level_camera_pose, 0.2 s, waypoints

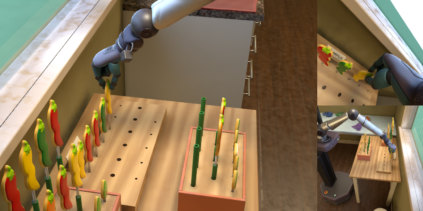R -136 672 1102, 2 99 12, -98 0 19, 0, tips 15 35 124, 16 55 126, 7 45 64, -10 42 57, -22 42 52. Base. Camera 863, 1 56 83, 100 -2 0
R466668526502599512402500519000t500500500i500500500m500500500r500500500l500500500 B500500500

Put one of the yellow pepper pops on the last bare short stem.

R468654524502599512402500519000t501506498i501494498m500500502l500499501
